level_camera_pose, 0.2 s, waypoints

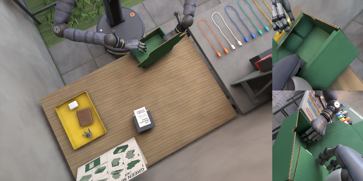R 12 1083 438, 41 87 -29, 90 -32 31, 72, tips 12 2 124, 21 90 125, 9 88 124, -14 87 122, -26 84 110. L 219 1158 527, 2 99 -16, 91 5 42, 5, tips 16 -33 125, 20 -52 124, 4 -54 123, -12 -55 120, -27 -54 109. Base. Camera 1174, 0 99 15, 100 0 0
R503771359541587471590468531072t500500500i500500500m500500500r500500500l500500500 L555789382502599484591505542005t500500500i500500500m500500500r500500500l500500500 B500500500

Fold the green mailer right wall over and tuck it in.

R503772359541587473589468532063t504506501i499493501m498502502r501496500l500503499 L554794381503599486591504541000t500475491i500507498m500499500
